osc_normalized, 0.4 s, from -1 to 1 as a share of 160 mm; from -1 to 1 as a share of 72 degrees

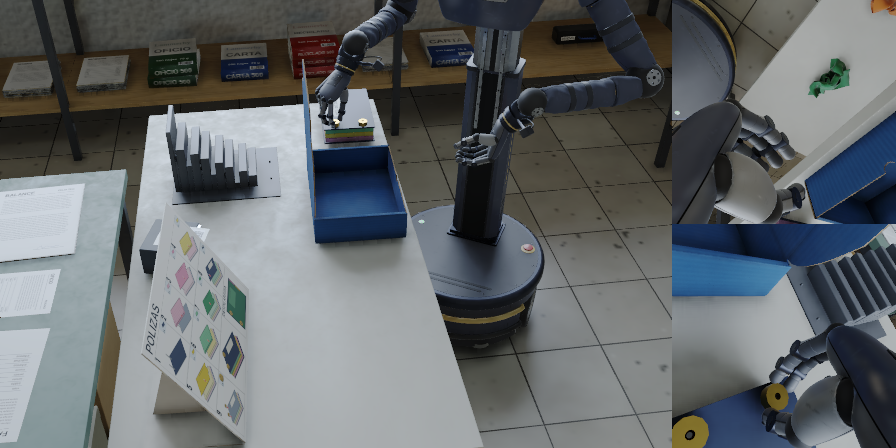R 312 -351 870, 0 -1 -100, 95 -32 0, 23, tips 15 27 125, 24 65 126, 6 65 125, -10 43 56, -22 42 51. L 389 42 906, 33 -92 -21, 7 -20 98, 24, tips 15 -28 124, 21 -66 125, 4 -66 125, -12 -67 122, -28 -69 109. Base. Camera 2096 474 2046, -71 -33 -62, -41 91 -2

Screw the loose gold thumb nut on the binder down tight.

[0.006, 0.004, -0.004, 0.003, -0.001, 0.495, 0.30, 0.000, -0.028, -0.003, -0.001, 0.032, -0.006, 0.001, 0.032, 0.000, 0.001, -0.008, 0.030, -0.004, -0.006, 0.030, 0.000, 0.000, 0.000, 0.000, 0.000, 0.000, 0.50, 0.000, 0.000, 0.000, 0.000, 0.000, 0.000, 0.000, 0.000, 0.000, 0.000, 0.000, 0.000, 0.000, 0.000, 0.000, 0.000, 0.000, 0.000]
